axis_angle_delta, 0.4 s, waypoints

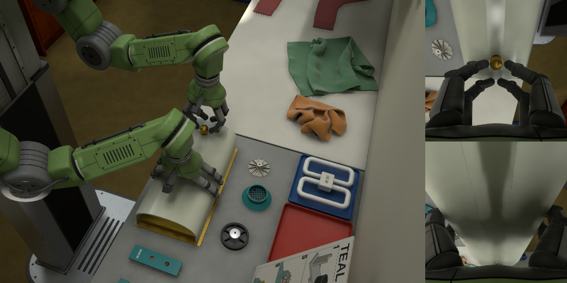R 362 32 825, 0 21 -98, -100 0 0, 126, tips 18 -86 139, 18 84 140, -18 82 141, -18 -84 140. L 361 181 889, 0 0 -100, -100 1 0, 26, tips 18 21 146, 18 -20 146, -18 -10 143, -18 10 143. Base. Camera 612 -515 1704, -20 60 -77, 94 34 2

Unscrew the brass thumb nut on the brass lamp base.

right position: 0.0 0.0 -0.2; rotation: -0.92 0.10 -0.37 0.2; thumb: 0.0 2.7 0.9; index: 0.0 -4.7 0.9; middle: 0.0 -7.0 0.5; ring: 0.0 7.2 0.5
left position: 1.3 -0.7 0.0; rotation: 0.00 0.00 -1.00 52.6; gripper: 2.7; thumb: 0.0 0.0 0.1; index: 0.0 -0.1 0.0; middle: 0.0 -1.0 0.3; ring: 0.0 1.1 0.4
base: 0.0 0.0 0.0
